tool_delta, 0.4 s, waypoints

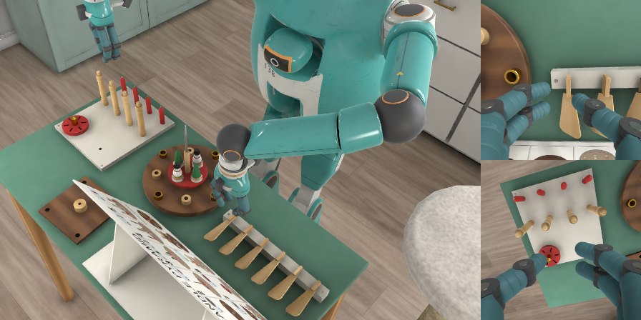R -301 734 997, 0 100 0, 56 0 -83, 30, tips 0 -24 146, 12 23 147, -12 23 146. L 17 908 665, -1 100 10, 65 8 -76, 22, tips 0 20 145, 12 -19 147, -12 -19 147. Base. Camera 976, 3 75 66, 100 -4 0

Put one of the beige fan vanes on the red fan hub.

R500500500500500500499t500501500i500500500m500500500 L499508519500500489501t500500500i500500500m500499500 B500500500
